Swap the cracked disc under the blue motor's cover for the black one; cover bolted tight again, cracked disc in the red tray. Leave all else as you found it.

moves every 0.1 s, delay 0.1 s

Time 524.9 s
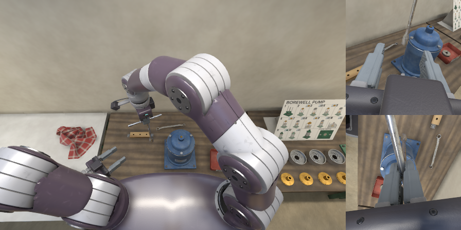C557 R470657339501600501455500589009e510559299 L443684316569517570572499430056e399605274

R483520490499489500500
R490513494500481500500
R496505497500462501500
R500500498500448501500
R502499498500443500500
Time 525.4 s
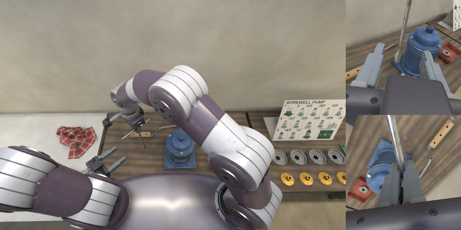C557 R462666335500600500418500557009e504565299 L443684315569517570572499430056e399605274

R502499499500443499500
R502499499500443499500
R501499499500443500500
R501499499500443500500
R501498499500443500500
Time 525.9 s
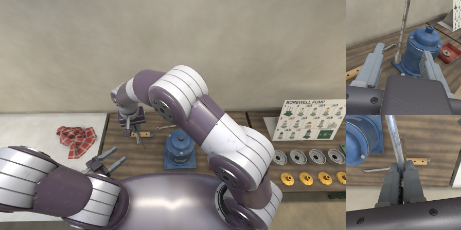C557 R462666335500600500409500458009e504565299 L443684315569517570572499430056e399605274

R502498499500443500500
R502498499500442500500
R501499499501442500500
R501499499501443500500
R501499499500443500500
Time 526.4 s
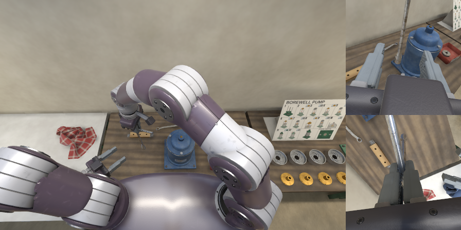C557 R462666335500600500481500402009e504565299 L443684316569517570572499430056e399605274

R501498499500443500500
R501498500500443500500
R502498499500442500500
R502499499500443500500
R501499499501443500500 L503500502501502500500
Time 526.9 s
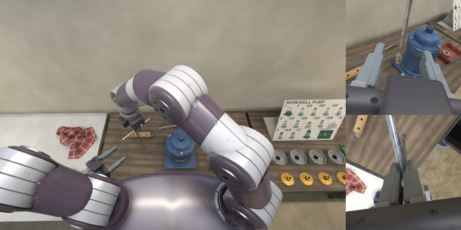C557 R462666335500600499575499433009e504565300 L443684315569517570572499430056e399605274

R501499499501442501500 L507501508501505500500
R501498499500442500500 L511502516500509501500
R502498500500443500500 L514503522500513501500
R501499500500456500500 L518504525500515500500
R501499500500477500500 L522505526500514500500
